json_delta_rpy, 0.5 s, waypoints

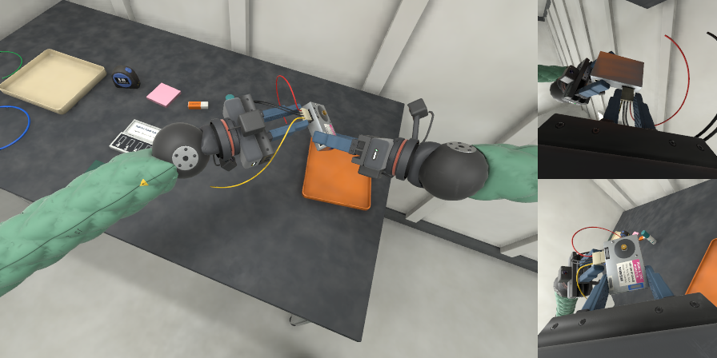R 679 -86 1064, 71 62 -34, 34 -71 -61, 60. L 706 -26 1103, 19 -98 -3, 93 17 31, 22. Camera 388 125 1473, 48 -17 -86, -23 -97 6

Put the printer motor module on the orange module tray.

{"right": {"position": {"x": 0.0, "y": 0.1, "z": 0.2}, "rotation": {"roll": 0.1, "pitch": -0.1, "yaw": 0.0}, "grip": 0.45}, "left": {"position": {"x": 4.8, "y": -8.4, "z": -6.7}, "rotation": {"roll": 0.3, "pitch": 1.1, "yaw": -1.0}, "grip": 0.00}}
